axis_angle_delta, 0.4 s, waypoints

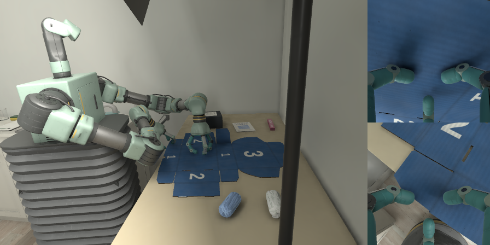R 367 227 788, 50 28 -82, 3 -95 -30, 46, tips 0 -31 133, 27 16 133, -27 16 133. L 529 91 785, 1 -23 -97, 76 63 -14, 43, tips 0 28 131, 25 -16 133, -26 -16 132. Base. Camera 477 -877 1273, -2 95 -32, 100 -1 -9

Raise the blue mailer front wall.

right position: 1.4 -0.1 -0.7; rotation: 0.33 0.94 -0.05 0.2; gripper: 4.6; thumb: 0.0 0.0 0.0; index: 0.0 0.0 0.0; middle: 0.0 0.1 0.0
left position: -0.4 -0.2 -2.6; rotation: -0.51 0.84 -0.20 2.3; gripper: 5.4; thumb: 0.0 1.3 1.0; index: 0.6 0.5 0.4; middle: 0.0 0.0 0.0
base: 0.0 0.0 0.0
